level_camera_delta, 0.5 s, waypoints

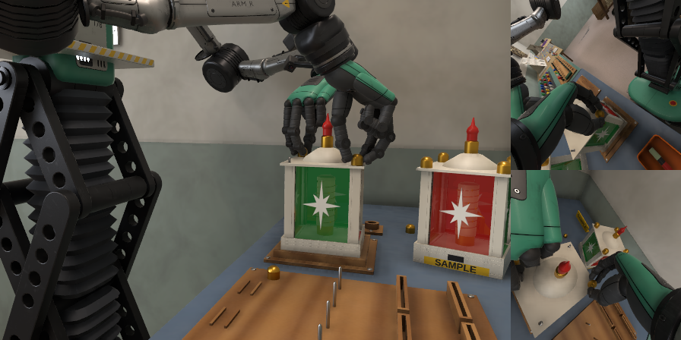R 153 54 614, -6 100 2, 97 5 22, 14, tips 15 31 124, 24 60 125, 6 61 125, -10 41 57, -22 40 52. L 86 54 745, 1 100 -3, 63 2 77, 15, tips 15 -31 125, 23 -60 125, 6 -61 125, -10 -41 57, -22 -40 51. Base. Camera 1028, 0 13 99, 100 0 0

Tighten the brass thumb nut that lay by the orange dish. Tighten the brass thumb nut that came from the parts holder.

R500499499501367502505t500499500i500503500m500503500r500499506l501498505 L499502499499366498506t500502499i500497500m500497500r500501506l501501507 B500500500
